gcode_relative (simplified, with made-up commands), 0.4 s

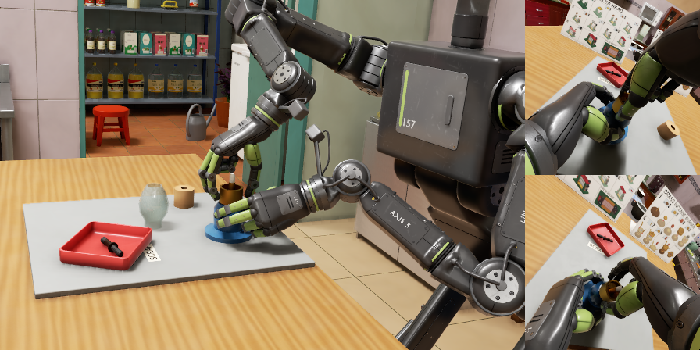R 478 -92 95, 0 0 -100, 95 -31 0, 46, tips 15 16 124, 24 77 125, 7 78 125, -10 40 66, -22 39 59. L 473 -87 53, 30 -82 -50, -94 -34 0, 52, tips 15 -14 124, 23 -81 125, 6 -79 125, -10 -43 56, -22 -42 51. Base. Camera 1033 852 459, -52 -80 -29, -85 53 7

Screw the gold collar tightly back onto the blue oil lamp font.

T1 G91 G1 X-1.8 Y-0.6 Z-1.1 A-0.2 B0.1 C41.7 S46.0
T2 G91 G1 X0.0 Y-0.4 Z0.0 A0.0 B0.0 C0.0 S36.7
